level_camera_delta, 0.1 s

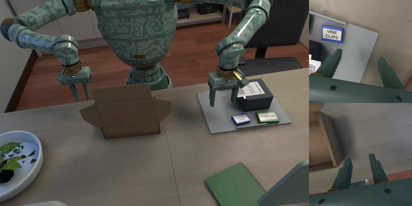R -349 623 677, 1 99 -17, -100 0 -6, 34. L 204 632 612, 0 99 -11, -98 -2 -19, 72. Base. Camera 1510, -6 71 70, 100 8 0

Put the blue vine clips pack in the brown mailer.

R500500500 L544508498501497500500 B500500500
